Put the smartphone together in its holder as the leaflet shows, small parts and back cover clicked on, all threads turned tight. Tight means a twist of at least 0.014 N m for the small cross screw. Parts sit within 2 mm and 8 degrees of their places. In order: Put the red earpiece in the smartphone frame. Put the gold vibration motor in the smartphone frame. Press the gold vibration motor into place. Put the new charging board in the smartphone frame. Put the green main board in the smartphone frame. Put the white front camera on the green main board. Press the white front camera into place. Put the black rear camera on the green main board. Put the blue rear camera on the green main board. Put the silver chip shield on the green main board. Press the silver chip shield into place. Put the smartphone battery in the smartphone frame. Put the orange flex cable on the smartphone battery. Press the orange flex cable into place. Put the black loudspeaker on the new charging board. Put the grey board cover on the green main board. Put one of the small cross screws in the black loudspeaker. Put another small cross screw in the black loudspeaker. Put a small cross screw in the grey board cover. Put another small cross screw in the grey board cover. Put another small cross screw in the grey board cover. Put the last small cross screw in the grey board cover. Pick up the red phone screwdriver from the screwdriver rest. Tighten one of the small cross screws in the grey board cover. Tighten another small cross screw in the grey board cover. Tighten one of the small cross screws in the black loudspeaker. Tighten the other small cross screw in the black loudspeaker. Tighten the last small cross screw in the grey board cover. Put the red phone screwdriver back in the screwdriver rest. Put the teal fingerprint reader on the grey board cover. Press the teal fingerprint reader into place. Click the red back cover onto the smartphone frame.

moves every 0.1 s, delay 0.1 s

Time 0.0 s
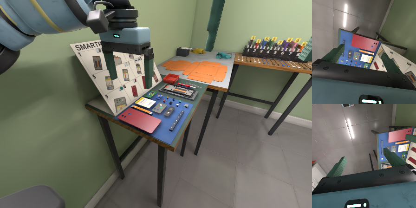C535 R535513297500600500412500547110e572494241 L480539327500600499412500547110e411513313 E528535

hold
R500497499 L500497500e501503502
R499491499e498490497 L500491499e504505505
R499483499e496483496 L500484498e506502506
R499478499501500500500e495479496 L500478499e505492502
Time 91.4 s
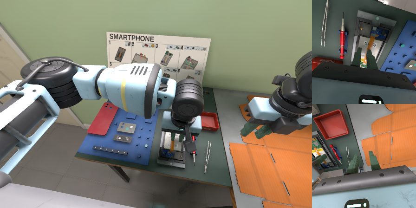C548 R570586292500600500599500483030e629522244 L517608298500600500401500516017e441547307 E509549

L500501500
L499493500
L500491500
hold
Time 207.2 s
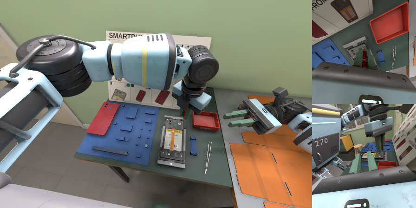C549 R556583303402500482482500598020e628571239 L525596316500600499562499421010e450536305 E509549

L500504501500518500500e499503500
Le500503500
L500504500500501500500
hold
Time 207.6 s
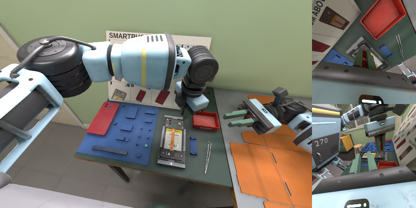C549 R556583303402500482482500598020e628572239 L525597316500600499541499409010e450537305 E509549

L499501500
L499497500
L498494501499488500500
L497493501500470500500e497494500
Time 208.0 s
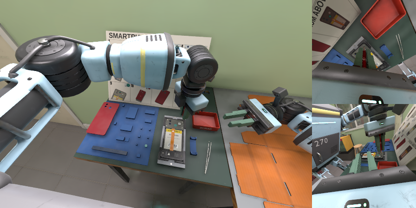C549 R556584303402500482482500598020e628572239 L524596316500600499542499409010e449536305 E509549

L496496501500456500500e496493500
L495498500500449500500e494493500
L495499501500445500500e494494500
L495500501500444500500e494495500
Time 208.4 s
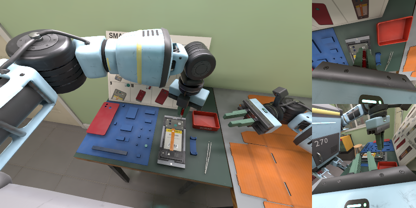C549 R556583303402500482482500598020e628572239 L523595317500600499590499456010e447534305 E509549

L494500501500445500500e494495500
L494499501500445500500e494494500
L495500501500444500500e496495500
L495500501499444500500e496495500
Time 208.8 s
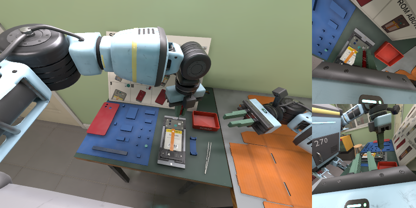C549 R556584303402500482482500598020e628572239 L520595317500600499589500546010e445531305 E509549

L494499501500445500500
L494500501500445500500
L495500501500444500500e495495500
Re500500500 L495500502499444500500e497492499
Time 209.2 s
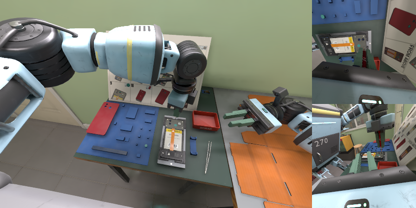C549 R556583303402500482482500598020e628572239 L518595317500600499535501594010e443530305 E509549

L494500502500444500500e496492499
L494500501500444500500e495493499
L494500501500445500500e497493499
L494500501499445500500e497493499
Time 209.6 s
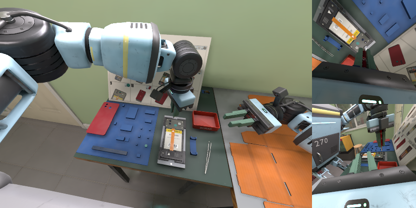C549 R556583303402500482482500598020e628572239 L515595318500600499454501589010e441526305 E509549

L494499502500445500500e496490498
L494499502500445500500e496491498
L494500501500444500500e495492498
L494500501500444499500e496491498
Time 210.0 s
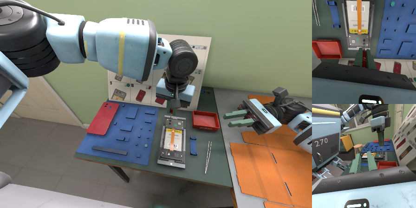C549 R556583303402500482482500598020e628572239 L513594319500600499403500526010e440523304 E509549

L494501501500446500500e497489497
L494502502500449500500e498492498
L496501501500463500500e498496499
L498501501500483500500e499497499
